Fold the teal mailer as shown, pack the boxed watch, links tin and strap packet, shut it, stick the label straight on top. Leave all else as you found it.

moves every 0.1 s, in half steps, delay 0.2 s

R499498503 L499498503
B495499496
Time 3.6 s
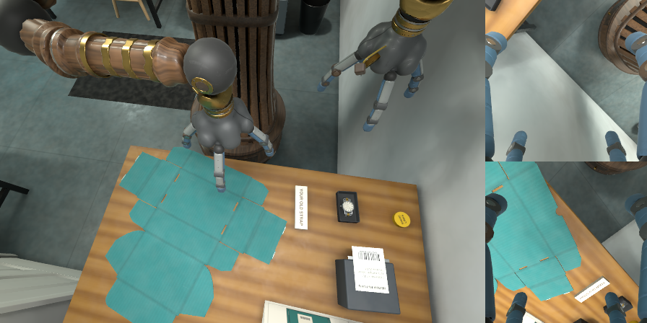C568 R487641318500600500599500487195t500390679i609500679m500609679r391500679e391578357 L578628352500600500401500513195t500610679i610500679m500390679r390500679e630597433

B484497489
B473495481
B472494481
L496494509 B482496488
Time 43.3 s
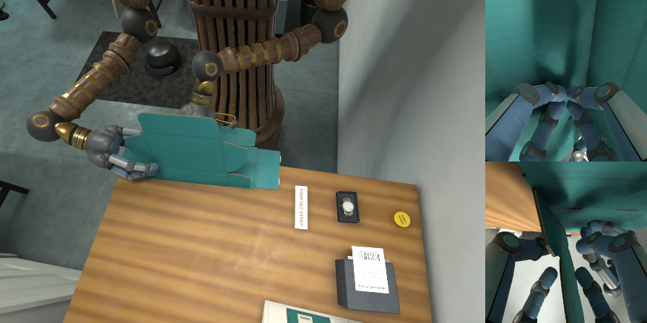C568 R430662317588543480545438564045t500467679i533500678m500532678r468500678e416632424 L455676327474571434562460432008t500514679i512500678m501486679r486500679e566634420

R490498471529524490500 Lm514487504
R484500472530524492500t500501499 Li543476510
R474500476530522492500
R461500476527522491500t500500499
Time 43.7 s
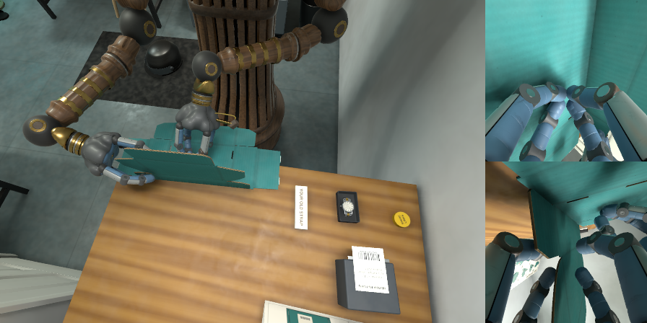C568 R430661311587542475549422540046t500468679i533500678m500533679r467500679e416630420 L455676327474571434562460432008t500514679i512500678m501486679r486500679e566634420

R433500484524518493500 Lm513488504
R407500491518514494500t500499500 Li544477510
R406498497514510496500 Lm513489504
R420500502511508498500e469478470 L499530503
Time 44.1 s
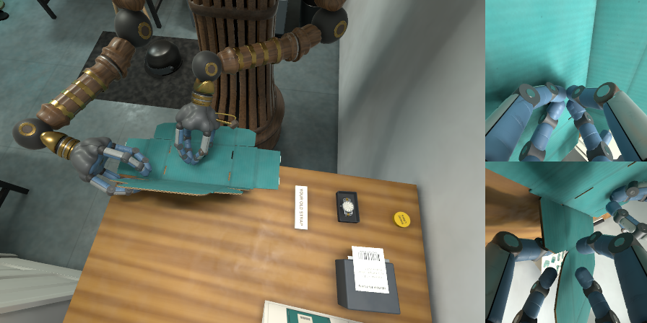C568 R420661306586542471548413515045t500468678i533500678m500533679r467500679e414627415 L456676327474571434562460432009t500514679i512500678m501485679r486500679e566634420

R452498521502504503500 L499510503504500500500i545477510
R486492543492500509500 L500486504507500500500m512489504
R504488567485496513500 L504482502519500501500e480506502
R507484579479496515500 L508490498530502504500i536482506m505497501e464510505
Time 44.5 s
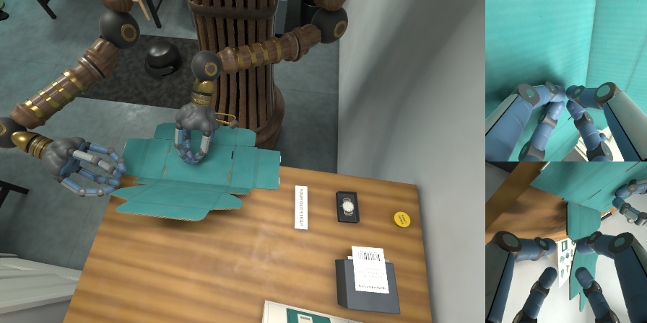C568 R403661306585543468547412506046t500467678i533500678m500533679r467500679e408624411 L455676326474571435562460432010t500513679i515498679m504484680r486500679e566634420

R504486586479496515500 L510498494535502505500i529490506m491508497e454510504
R502488587479494515500 L510502494537502504500i523494505m489511496
R503488584479494515500 L510504494537502504500i517499505m489509496
R504490583480494514500 L510506494537502504500i512502503e484488452
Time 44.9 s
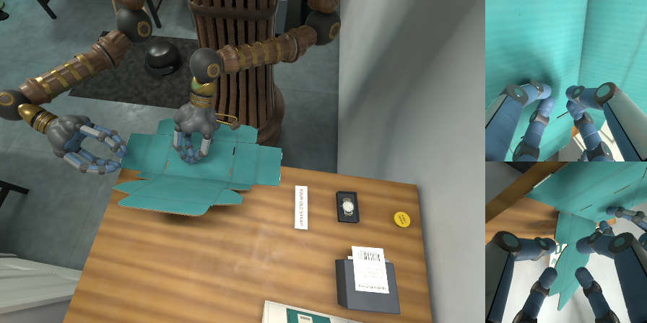C568 R403659322580548464557420518046t500467678i533500678m500533679r467500679e412633429 L456672326472581449562475426017t500513679i530484684m512477683r486500679e560635420

R509492583481496516500 L510504494537504504500i507505503e506476427
R514498584483498514500 L511502491537504504500i503506502m499501500
R523508584486502512500 L510500490535502505500i498507500
R532516579491508512500 L510498490535502505500i494508499e516462419
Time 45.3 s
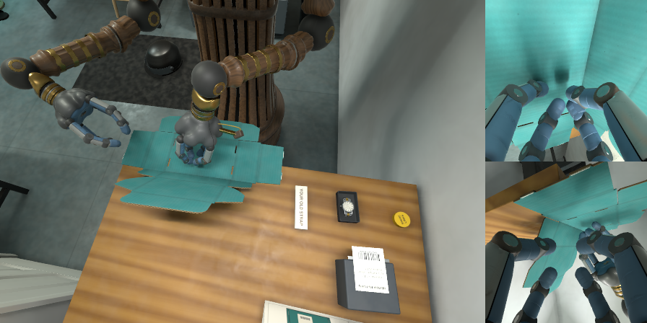C568 R403657340574552459566431531046t500467678i533500678m500533679r467500679e414639450 L458672325469591474561498421008t500513678i533484686m501486679r486500679e556633411

R541528571497512511500 L511496491535502505500i488508496e514460420
R548536562501516509500 L510494490537502504500i484508494
R552542558504518507500 L508496491538502506500i486506494
R554544554506520506500 L510498490536502507500i490504496
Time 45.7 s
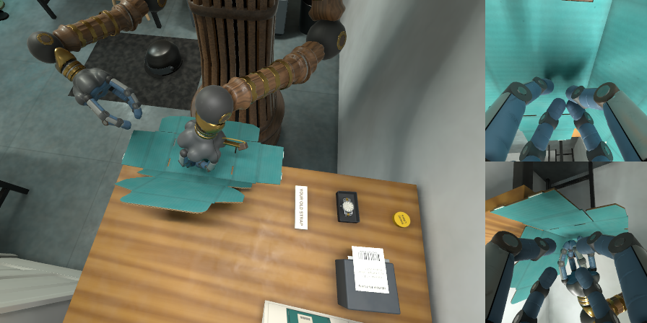C568 R409660356566557451574441531046t500467678i533500678m500533679r467500679e416639479 L460673323466594499560521423008t500513678i529494685m500486679r486500679e558626395

R555544551506522506500 L510502490535502505500
R555544551506522506500 L508508491534502503500
R554544550506520506500 L504518495523502503500t500501500
R553542548506520506500 L502530499
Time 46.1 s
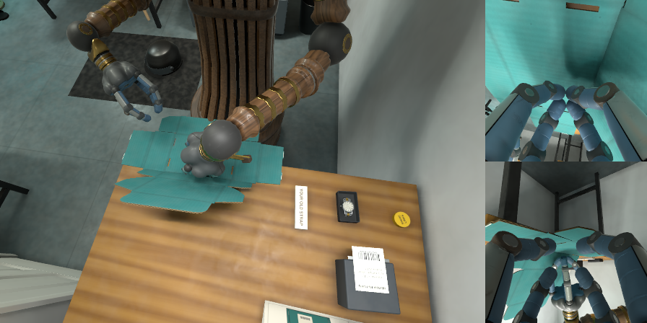C568 R421670368554563445581444517046t500467678i533500678m500533679r467500679e418634505 L462672322463589525558544431007t500513678i514500679m500486679r486500679e557619382

R548538544506518506500 L501534502
R540530537506514506500 L502530503
R525520523502508503500 L500526504t500504503
R508508507501504502500 Lt500506504
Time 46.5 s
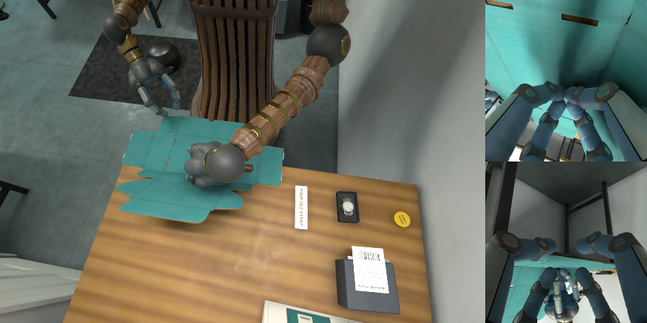C568 R431679378543568440585448501046t500467678i533500678m500533679r467500679e422626522 L462677321461586534556551435004t500510676i514499679m500486679r486500679e554617379

Lt500508506i502505501
Lt500510506i502506501
R498500501 Lt500512507i502507501r500504501
Lt500514507
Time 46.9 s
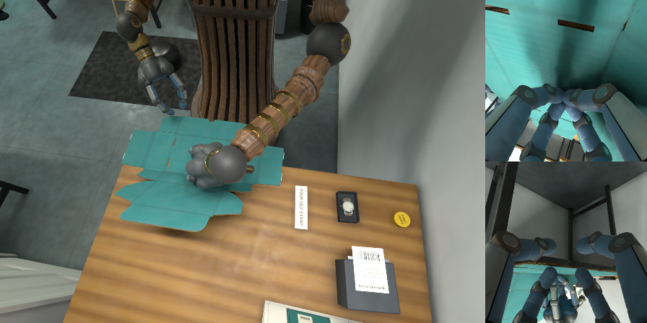C568 R435682380539570440586450497046t500467678i533500678m500533679r467500679e424624525 L463678321461586534556552435002t500507675i513496678m499485680r486497678e554617378

Lt500516508i502508501r500505500
R498500504 Lt500517508i502509501r500506500
Lt500518509i502510501
Lt500519510i503511502r501507501
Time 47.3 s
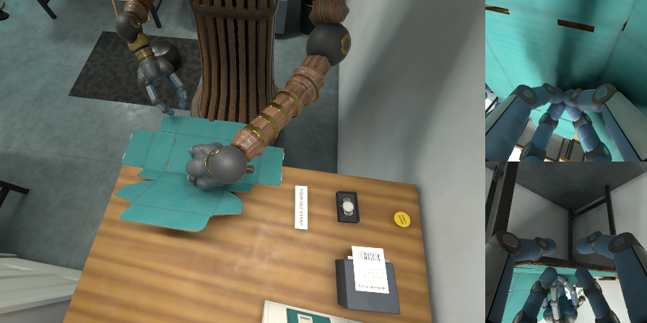C568 R435682381539570440586449497046t500467678i533500678m500533679r467500679e424624525 L463678321461586534556552435003t500507675i513496678m500485680r486498679e554617378

R500498500 Lt500520510i503511502
Lt500522510i503511502
L497520506t500522510i503511502r500507500
L497516506t500523511i503511502
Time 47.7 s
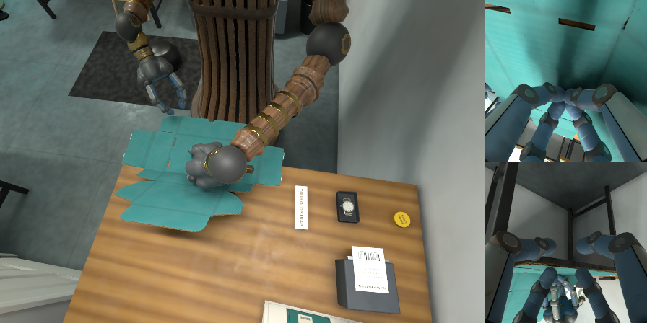C568 R434682381539570440586449497046t500467678i533500678m500533679r467500679e424624525 L463677321461585534556552435003t500508676i513498678m500485679r487499679e554617378

L497514502t500524511
L494516490t500524510i503510501r500502499
L491516477t500524510i503509501r501499499
L489518469t500525510r501498499
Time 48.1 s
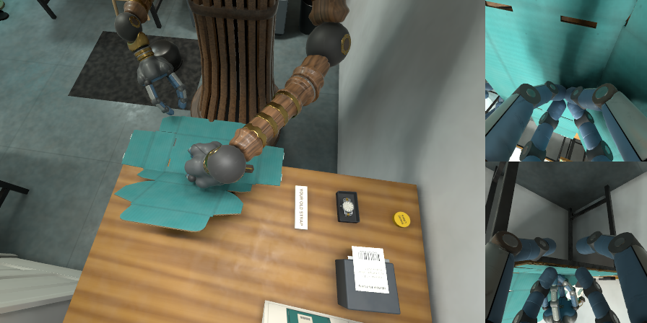C568 R434682381539570440586449497046t500467678i533500678m500533679r467500679e424624525 L462677321462585535556552436005t500510677i514501679m500486679r486502680e554616378

L489518469i501508500
L491518468
L493510476
L500494496497500499500t500526510
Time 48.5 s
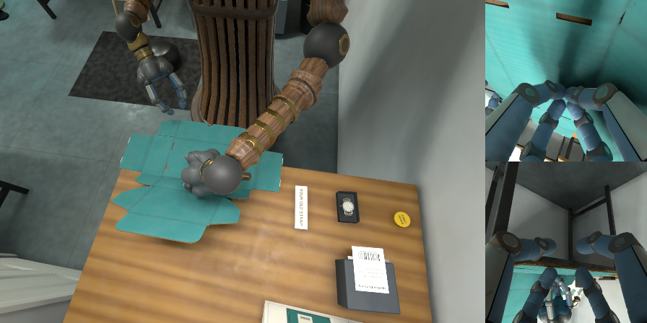C568 R434682381539570440586449497046t500467678i533500678m500533679r467500679e424624525 L460677315462585536556552436005t500511678i515501680m500486679r485500679e551613373

L508484518498502501500t500525509i500505500
L517486537498506501500t500521507i498499499e527516523
L519494540498508501500t500514504i498492499
L513502527t500507502
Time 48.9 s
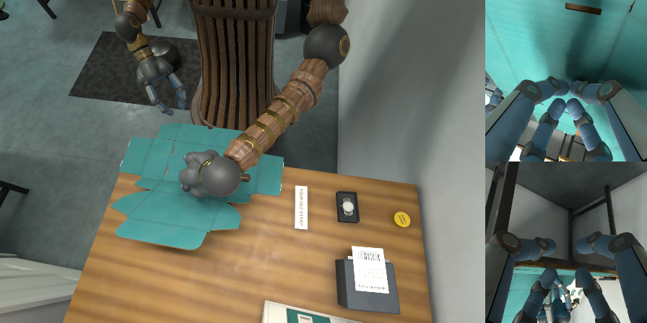C568 R434682380539570440586449497046t500467678i533500678m500533679r467500679e424624525 L461674314462585535556552435018t500523683i516508680m500486679r486500679e551612371

Lt500502501
Lt500499500
Lt500497500
R497488502499500498500 L500496504499500498500t500495499
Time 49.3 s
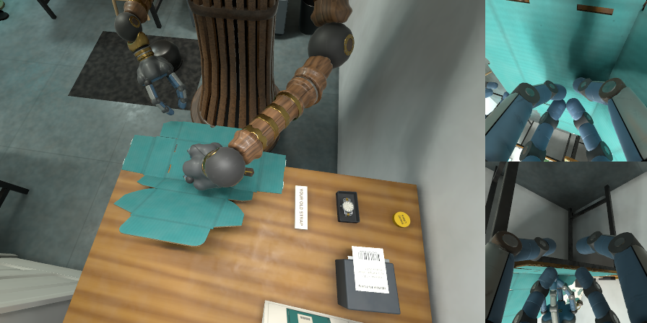C568 R434682381539570440586449497046t500467678i533500678m500533679r467500679e424624526 L463673318463586536553551433021t500527684i514501679m500486679r486500679e554614375

R487460505496498498500 L504476502492500498500t500494498
R477432509493496495500 L504466502483500498500t500492497
R470412508490496494500 L502478511471498498500t500493497
R464408498492494493500 L497494518464498498500t500495497
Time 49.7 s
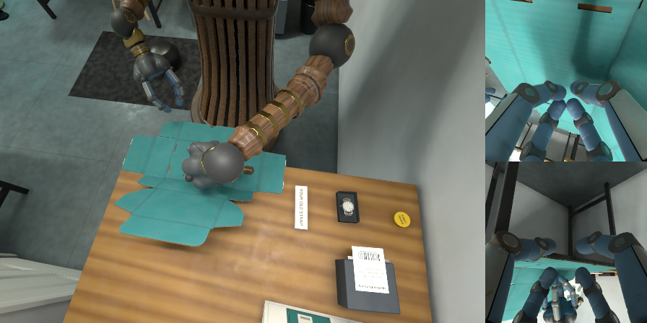C568 R432676381540568439586448499046t500467678i533500678m500533679r467500679e424623526 L463670318464587532554548431015t500521682i514501679m500486679r486500679e555614375

R457416474492490493500 L494500522462498499500t500497498
R450436446492486493500e477548412 L495500519464498498500
R450462425493482492500 L494500517466498497500
R453480414494480494500 L496502516466500497500
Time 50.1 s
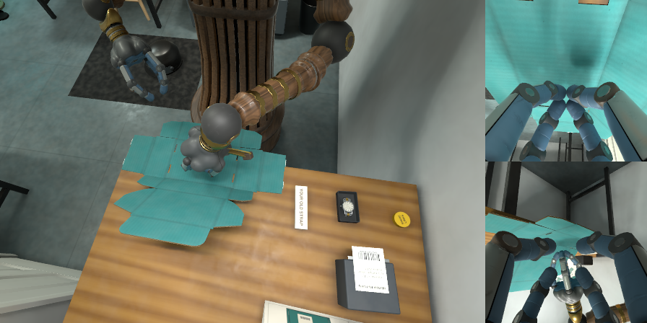C568 R424657378547562437583445507046t500467678i533500678m500533679r467500679e420625524 L463669321464593508556528422009t500514679i514501679m500486679r486500679e559621386

R457488414495482496500 L494502517466500497500
R458490416496482498500 L495500519466498497500
R459490417496484498500 L498500520467498498500e498528573
R462490418496484498500 L497500518468498497500e505520564
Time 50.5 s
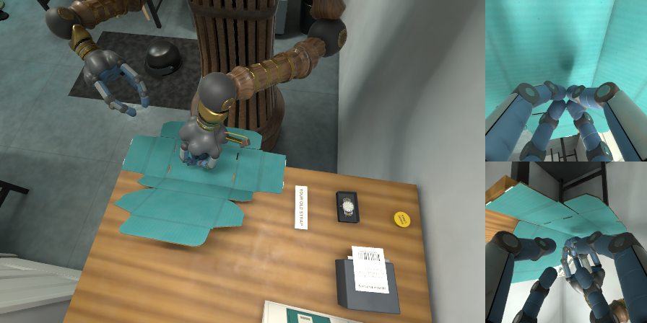C568 R413652357560557443578441523046t500467678i533500678m500533679r467500679e415638488 L461669323467592480557502418008t500514679i514500679m500486679r486500679e560631405

R464494419500486496500 L496500516468498497500e526506536
R469496414507492492500 L496502516468498497500e543498519
R477498412514496488500 L498504517466498497500
R483502411520502483500e489478377 L497506518464500498500
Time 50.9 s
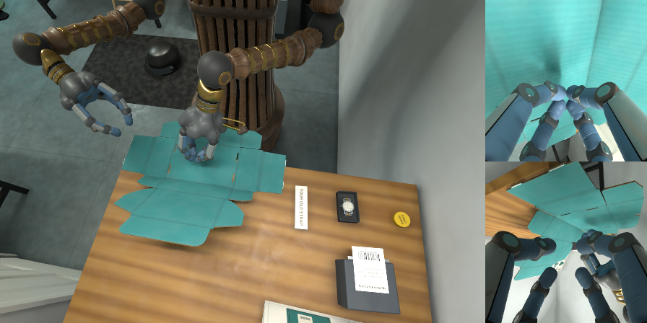C568 R406651341567553449572438531046t500467678i533500678m500533679r467500679e415640464 L460669326469586460558484420008t500514679i514500679m500486679r486500679e562633414

R488504415526508480500e484474393 L496512521467500498500
R490508423528512481500 L497530515477500497500
R497508428528514481500 L499544510487500498500
R498510429528514481500 L500542504
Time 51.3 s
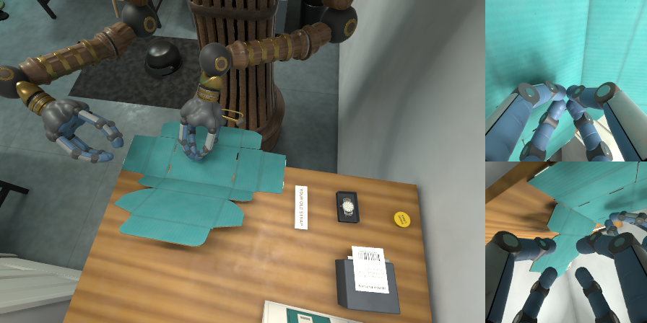C568 R402651322574550456562424519046t500467678i533500678m500533679r467500679e413636436 L460671329471574440558464427008t500514679i514500679m500486679r486500679e572632418

R500510428528514481500 L500532500
R500510428528512481500 L498520489e487506505
R502510432527512482500 L497518479i505496503
R517508442521512485500 L497520474i506496504m503497502
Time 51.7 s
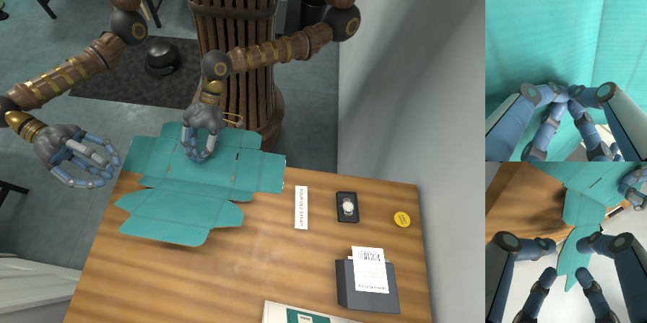C568 R402654306579547460550413495046t500467678i533500678m500533679r467500679e410629419 L459677329471572437558460429007t500515679i509503676m498488678r486501679e574631418

R529506455516508491500 L499522478i508496505
R524502477507504496500 L501522486i511495506m504495503
Lt500499499i513494506m505494503
Li515494507m507493503
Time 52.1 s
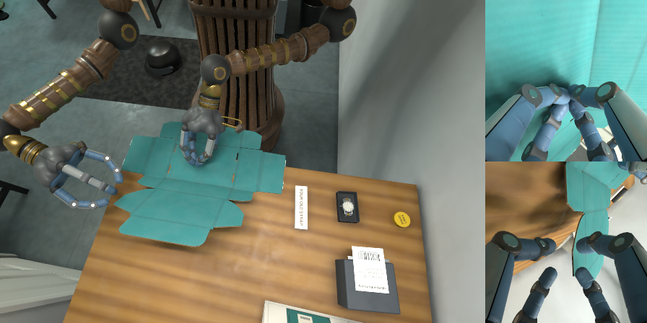C568 R406655294581545462540411480046t500467678i533500678m500533679r467500679e408622407 L459678326471572437558461428006t500515679i507502675m497490677r485501679e571632419

Li516493508m507493504
R507500500 Li518493508m508492504
R534498494 Lt500499500i519492509m509492505
R561498490 Li521492510m509491505
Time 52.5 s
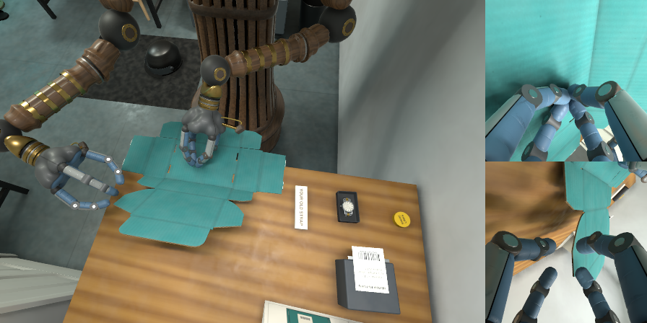C568 R407655294581545462540411480046t500467678i533500678m500533679r467500679e409622407 L459678325471572437558461428007t500516679i507502675m496489677r485501680e571632418

R578496487497498502500 Li522491510m510490505
R578496494492496502500 Li523491510
R565494513484488505500 Lt500499499i524491510m511489505
R550492531474482508500e522518529 Li526491510m511489505
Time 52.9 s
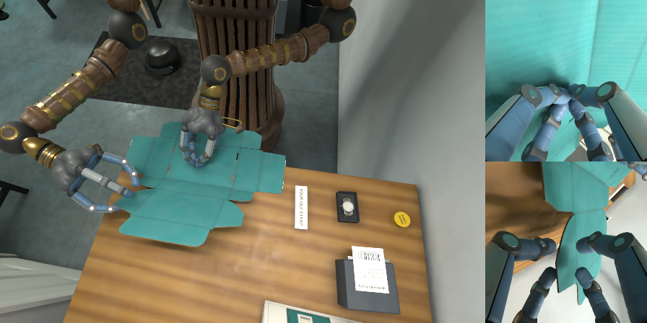C568 R420655292581545462541411482046t500467678i533500678m500533679r467500679e414624409 L459678325471572437558461428007t500516680i507502676m497489677r485501680e571632418

R541494539471478510500 Li527490511m512488505
R535496540470478508500 Li528490511
R527502542471478510500t500500501 Li529490512m512487506
R521508544471478510500 Li530490512
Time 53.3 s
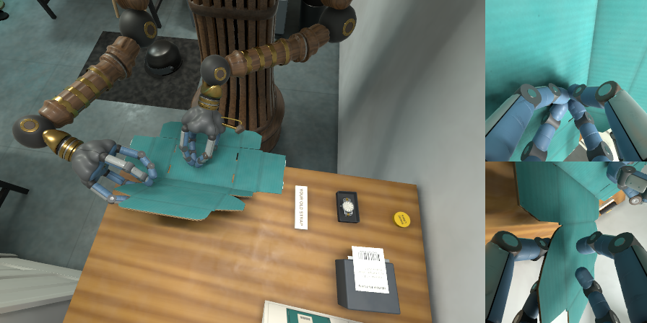C568 R431654299583544465548412504046t500467678i533500678m500533679r467500679e418628416 L459677325470572437558461429008t500516679i508501676m498489678r485501679e571632418

R518514543471478510500 Lt500499500i531490512m513487506
R515520542471478510500 Li532490513m513487506
R511526540471478510500 Lt500498500i533490513m513486506
R509528536471476510500 Li534490513m513486506
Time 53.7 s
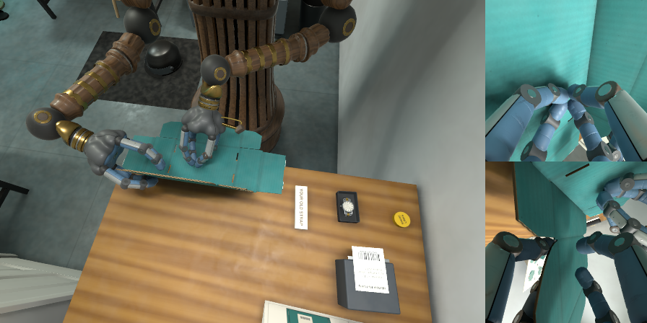C568 R436656308585543469552421532046t500467679i533500678m500533679r467500679e419631424 L459677325470571437558461429008t500516679i509501676m498488678r485501679e571632418

R508524534473476509500t500500499 Li535490512
R505518529474480508500 Li536490512m514485505
R501512518487488505500 Li537490512
R500504507497496502500 Li539491512
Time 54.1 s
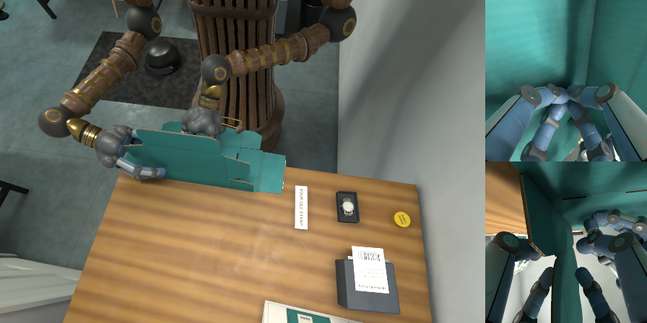C568 R438661316586543474550434557046t500467679i533500678m500533679r467500679e418634429 L459677325470571436558461429008t500515680i509500677m499488678r486500679e571632418

Rt500501500 Li540491513m514485506
Li540491513
R499500503500498500500 Li541491513m514485506
R500504512489490502500 Li542492513
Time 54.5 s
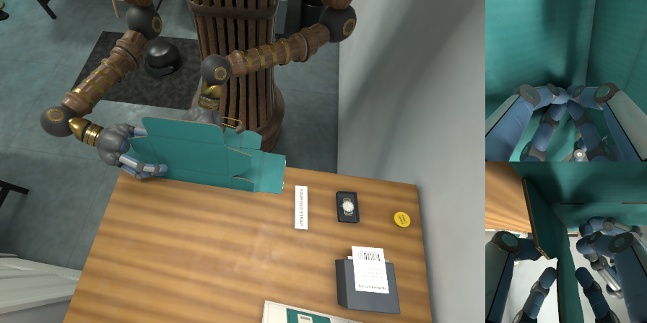C568 R438662318587543475549438561046t500467679i533500678m500533679r467500679e418634431 L459677325470571436558461429008t500515680i509499677m499487678r486500679e571632418

R501510522478484506500 Li543492513m515485506
R503512526474480508500 Li544492513
R502512524474480508500
R500512523473480506500 Li544492513m514484506
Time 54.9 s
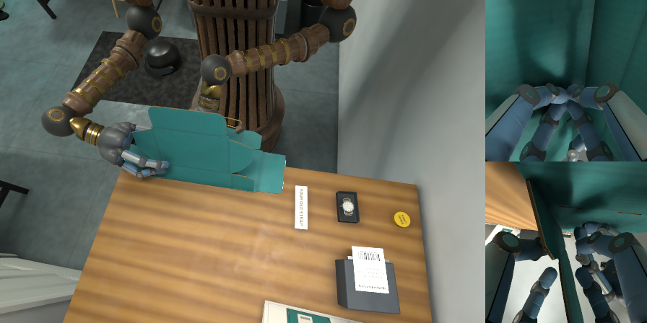C568 R438664321587543478545447572046t500467679i533500678m500533679r467500679e418634432 L459677325470571436558461429008t500515680i510500677m500487678r486500679e571632418

R501512522477482504500 Li544492513
R501508513488488503500 Li545492513
Lm513484507
Lt500499499
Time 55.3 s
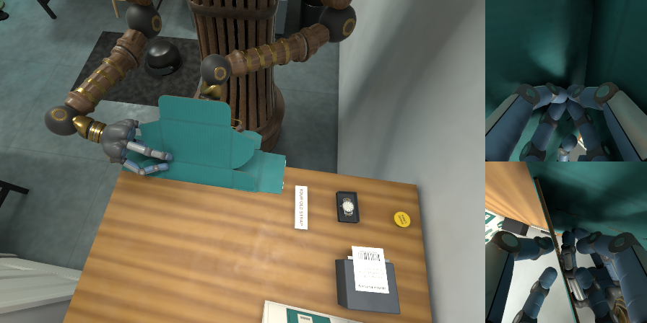C568 R438666325588543482536463586048t500465679i533500678m500533679r467500679e417635434 L458677325470571436558460429008t500514680i511500677m500487678r486500679e571632418

Rt500504499
Li546492513
Lm513482507
Rt500505498 Li546491513
Lt500499499i547491513
hold
Rt500506498 Lm512481507
R501502502506502499500
R501496495514510496500 Li548491513
R503490485525518495500 Lm512480507
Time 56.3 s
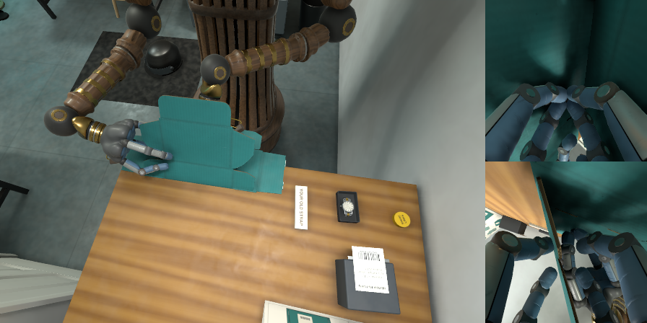C568 R438666325588543482535464586048t500466679i533500678m500533679r467500679e417635433 L458677325470571436558460429007t500514679i511500677m501488679r486500679e571632419

R502488480528522493500t500505498 Lt500498500
R500486477528522493500 Lt500499500i548491513
R498488476528520493500 Lm511480507
R494490473527520491500t500501499
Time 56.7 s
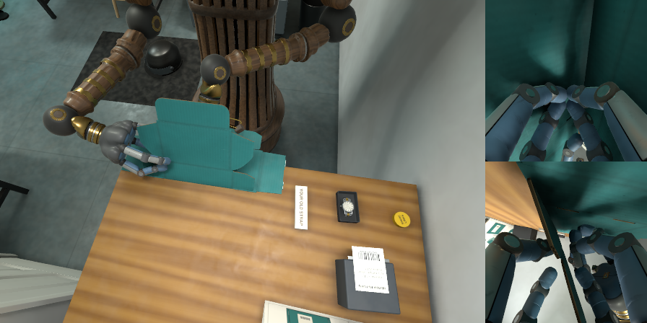C568 R438664322588543478544449574044t500470678i533500678m500533679r467500679e417635433 L458677325470571436558460429007t500514679i511500677m501487679r486500679e571632419

R492492474527522491500
R490492476526522492500t500499500 Li549492513
R487494478526520492500 Lm510480507
R481498476527520491500t500498501
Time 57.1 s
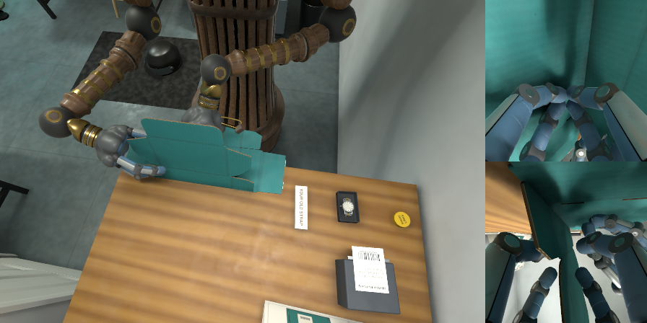C568 R437662316586543474550432554043t500470677i533500678m500533679r467500679e418634430 L458677325470571436558460429008t500514679i511500677m501487679r486500679e571632418

R477498476527520491500
R471498478524520490500t500498501
R455500482524520490500e498490476 Lm510480508
R437498488523518491500t500499500 Li550493513
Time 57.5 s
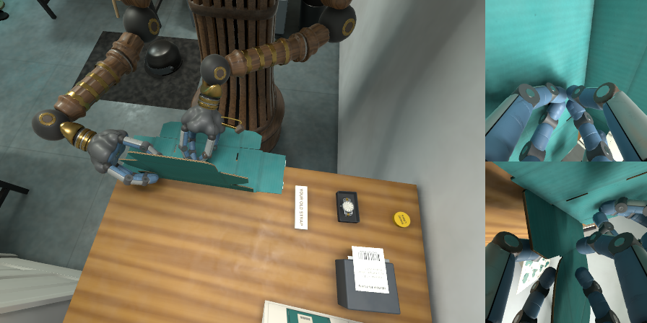C568 R432661311585543469551420531045t500468678i533500678m500533679r467500679e417632426 L458677325470571436558460429008t500514679i511499677m501486678r486500679e571632418

R423498494519514493500 Lm509480508
R412500500514510496500
R419500503510508497500
R435500503508506498500
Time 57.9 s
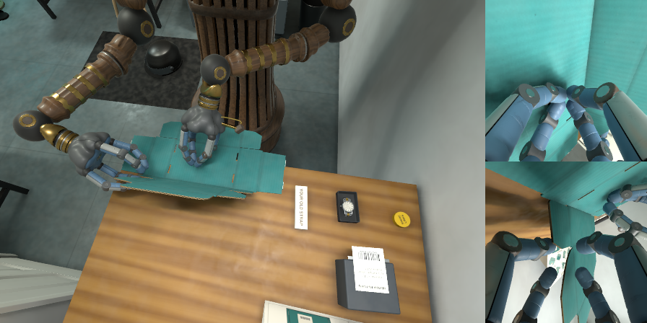C568 R418661308584542466548413512046t500467679i533500678m500533679r467500679e415630421 L458677325470571436558460429008t500514679i511499677m501487679r486500679e571632418

R464500502
Li551493513
R502500499500500500500 Lm508480508
hold
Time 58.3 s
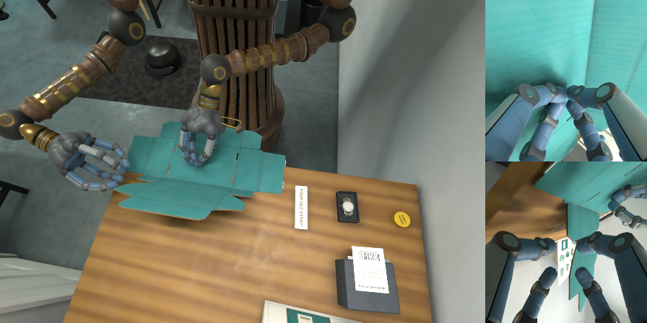C568 R406661309583543465547412506046t500467679i533500678m500533679r467500679e409627417 L458677325470571436558460429008t500514679i511499677m501487679r486500679e571632418

hold
Li551494513
Lm508479508
R503500501 Lm507479508
R503500498 Li552494513
hold
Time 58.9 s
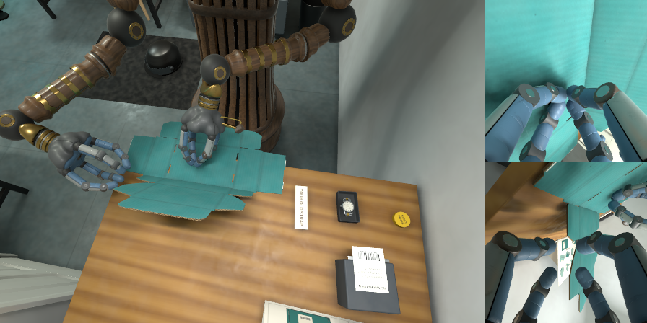C568 R406661309584542465547412506046t500467679i533500678m500533679r467500679e409627416 L458677325470571436558460429008t500514679i511500677m501487679r486500679e571632418

hold
R500500504 L503526498
R502496524496500505500 L504504502
R505492548490498510500 L505482509504500500500m506479508e498502501
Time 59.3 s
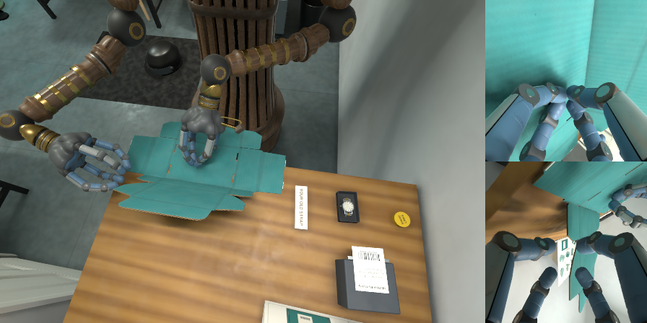C568 R406661308584542465547412506046t500467679i533500678m500533679r467500679e410627416 L458677325470571436558460429008t500514679i511500677m501487679r486500679e571632418

R505488569485498513500 L508472509513500499500
R508486581481498516500 L510472506523500500500i537495507m502493503
R506486587481496516500 L511484498532502500500i525495505m496510497
R506488587481496516500 L510496494538502501500i512496502m493517493
